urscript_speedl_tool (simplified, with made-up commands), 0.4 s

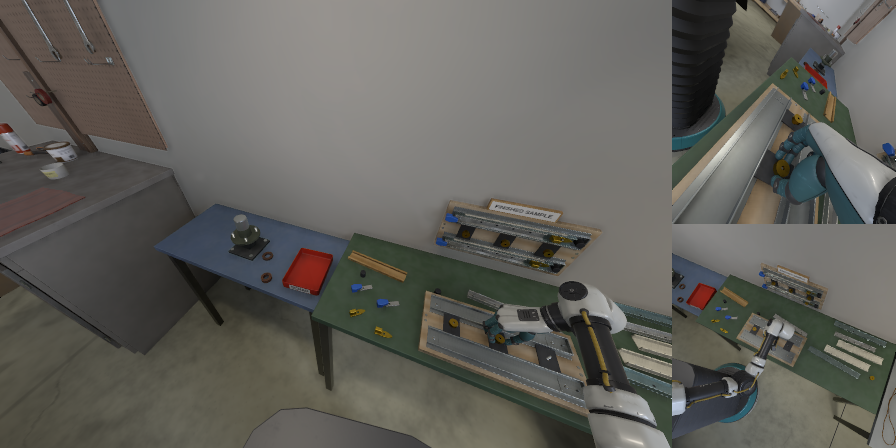R 462 657 279, 0 100 0, -93 0 38, 22, tips 15 28 124, 24 65 125, 6 66 125, -10 40 66, -22 39 60. Base. Camera 698, 0 64 77, 100 0 0

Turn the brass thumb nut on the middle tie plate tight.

speedl(in_tool([0.000, 0.000, 0.000, 0.00, 0.00, 0.00]), a=5)
rq_move(244)
set_thumb([0.000, 0.006, -0.001])
set_index([0.000, -0.011, 0.000])
set_middle([0.000, 0.000, 0.000])
set_ring([0.000, 0.000, 0.000])
set_little([0.000, 0.000, 0.000])
set_base([0.000, 0.000, 0.000])
